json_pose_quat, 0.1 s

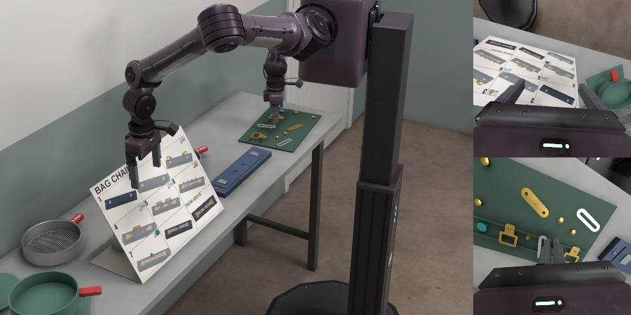R 361 -382 65, 0 0 -100, -38 92 0, 5. L 434 462 288, 0 0 -100, 0 100 0, 110. Base. Camera -409 1855 1259, 33 -80 -50, -93 -38 -2
{"right": {"position": [0.361, -0.382, 0.065], "rotation": [0.002, 0.195, -0.981, 0.001], "gripper": 0.005}, "left": {"position": [0.434, 0.462, 0.288], "rotation": [0.001, 0.000, -1.000, 0.000], "gripper": 0.110}, "base": [0.000, 0.000, 0.000]}

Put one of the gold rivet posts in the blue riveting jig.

{"right": {"position": [0.363, -0.328, 0.065], "rotation": [0.002, 0.275, -0.961, -0.001], "gripper": 0.000}}
